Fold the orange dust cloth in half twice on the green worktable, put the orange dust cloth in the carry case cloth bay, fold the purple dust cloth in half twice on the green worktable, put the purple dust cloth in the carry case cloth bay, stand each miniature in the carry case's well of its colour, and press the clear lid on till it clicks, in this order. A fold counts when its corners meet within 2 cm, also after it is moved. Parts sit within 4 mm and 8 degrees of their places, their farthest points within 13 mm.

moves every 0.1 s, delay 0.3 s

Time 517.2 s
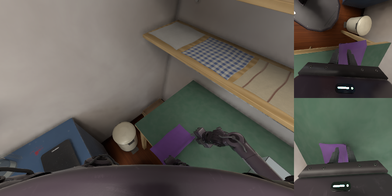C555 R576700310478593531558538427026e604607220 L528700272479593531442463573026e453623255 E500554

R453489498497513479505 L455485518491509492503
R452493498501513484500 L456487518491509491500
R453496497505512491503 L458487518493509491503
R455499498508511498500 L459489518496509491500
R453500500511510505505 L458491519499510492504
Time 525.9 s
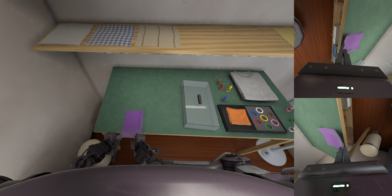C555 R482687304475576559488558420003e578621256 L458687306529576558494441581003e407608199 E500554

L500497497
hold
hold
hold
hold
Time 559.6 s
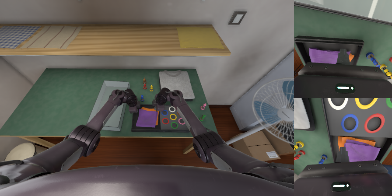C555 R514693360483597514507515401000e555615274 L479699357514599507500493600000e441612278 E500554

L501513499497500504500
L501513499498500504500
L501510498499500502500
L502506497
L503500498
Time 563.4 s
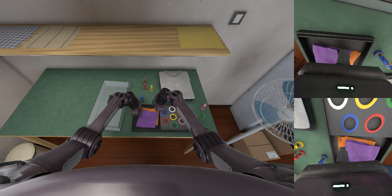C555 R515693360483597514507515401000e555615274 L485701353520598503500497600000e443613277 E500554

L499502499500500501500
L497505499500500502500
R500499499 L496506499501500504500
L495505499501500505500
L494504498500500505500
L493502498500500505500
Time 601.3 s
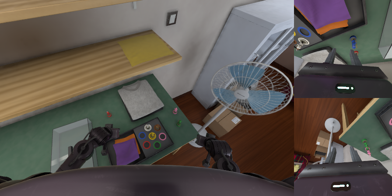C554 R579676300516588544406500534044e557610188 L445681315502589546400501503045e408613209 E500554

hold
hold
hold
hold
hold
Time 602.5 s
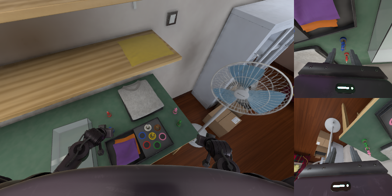C554 R579676300516588544406500534044e557610188 L437685315497588547400500493045e408613208 E500554

L501528516
L501524513
L500518509
L500509504
hold
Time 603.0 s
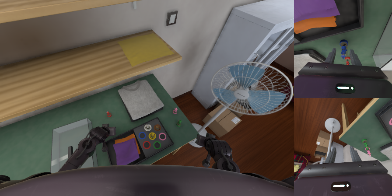C555 R579676300516588544406500534044e557610187 L437698323497588547400500493045e412618217 E500554

hold
L500500499500499500460
L500500499500499500460
L500499499500500500460
hold
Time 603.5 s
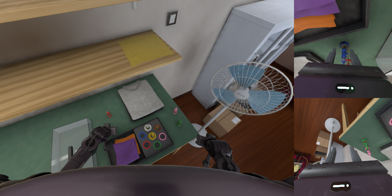C554 R579676300516588544406500534044e557610188 L437701324497588547400500493045e413619219 E500554

L500499499500500500461
hold
hold
hold
hold
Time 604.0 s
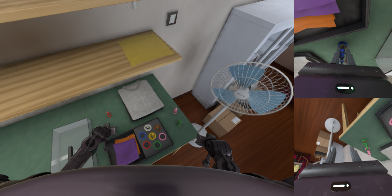C554 R579676300516588544406500534044e557610188 L437701324497588547400500492019e413619219 E500554

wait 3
L500486499
L500472499
L500460499
L503453499500501501500e495495492
L513455497500504501500e497497494
L526465494500509500500e501500496
L540481492500513500500
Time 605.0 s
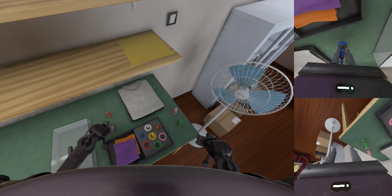C555 R579676300516588544406500534044e557610187 L437690324497588547400501493019e412618216 E500554

L550494490500516500500
L553499489500518500500
L554500489500519499500
L554500489500518499500
L554500488500518499500
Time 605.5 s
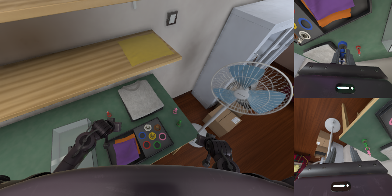C554 R579676300516588544406500534044e557610188 L457675320506589546401499515019e410617217 E500554

L551503488501517500500
L546509490501515500500
L529523493500509499500
L512534496500504499500
L503533498
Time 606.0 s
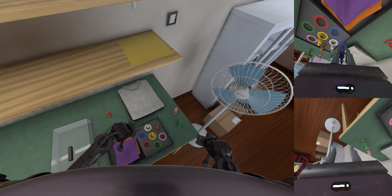C554 R579676300516588544406500534044e557610188 L483676315521588542410500544019e412620225 E500554

L499526499
L499514499
hold
hold
hold
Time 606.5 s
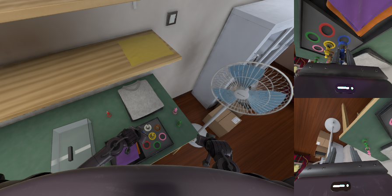C555 R579676300516588544406500534044e557610187 L491691314525588540415500552019e415622230 E500554

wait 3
L499504501
L498509502500500500523
L499511502
L500510500
L500506499
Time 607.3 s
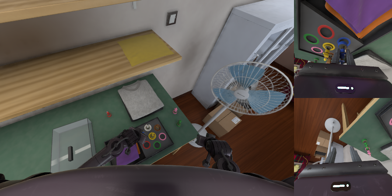C554 R579676300516588544406500534044e557610188 L491693314525588540415500552019e415622230 E500554

hold
hold
hold
hold
hold
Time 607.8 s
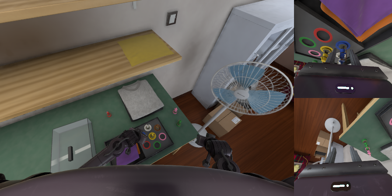C555 R579676300516588544406500534044e557610187 L491697314525588540415500552042e416622231 E500554

hold
hold
L499500499
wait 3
R494500512500497500500 L500485499
R487501526500493500500 L499470499
R482502537500490500500 L493460498500498500500
R478502544500488500500 L484457497500496500500
R476502548501488500500 L467471493500491500500
R475502548501489501500 L452488489500487500500
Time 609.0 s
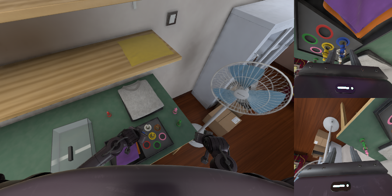C554 R576676305514588545404500529044e559613192 L491691315525588540415500552042e415622230 E500554

R475501547500491501500 L445496488500484500500
R476502546500492500500 L444497488500483500503e476478476
R477507546500493500500 L445497488500482500500
R479511543500494500500 L445497489500480500500
R483513535501495500500 L445498488500478501500
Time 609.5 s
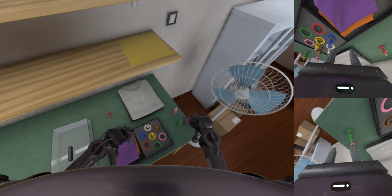C555 R564678331504588547400500509044e561624215 L471678310517588544406500535042e405615217 E500554

R488512524501496500500 L445498487500477501500
R494507511 L445497487500477500500
R498501502 L446497488500477500500
L456497490500481501500
L467498492500486501500
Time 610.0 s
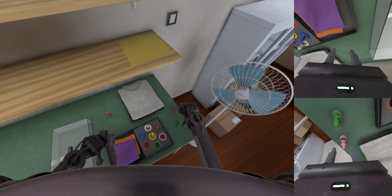C555 R553684353499588547400500498044e562627237 L437677303497588547400501492045e397601200 E500554

L483498496500492501500
L495499499
hold
hold
hold
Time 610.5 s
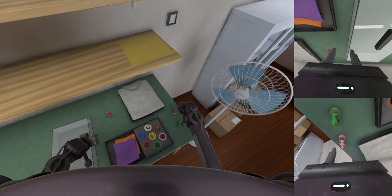C555 R553684354499588547400500498044e562627238 L419676300484588544406500466045e400598195 E500554

hold
L502499498
hold
hold
hold
R501511504
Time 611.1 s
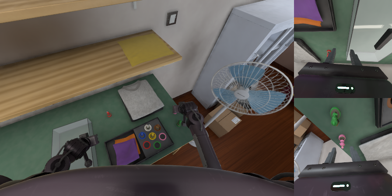C555 R553684354499588547400500498044e562627238 L419676299484588544406500466045e399598194 E500554

R501522509
R501527512
R501528513
R500524511
R500518508 L501499499
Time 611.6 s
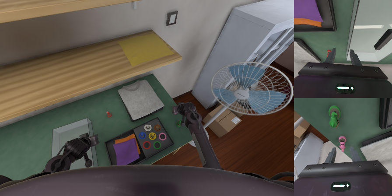C555 R553691357499588547400500498044e562627241 L419676300484588544406500466045e399598195 E500554

R500509503
hold
R501499499
R501499499500500500460
R501499500500500500460
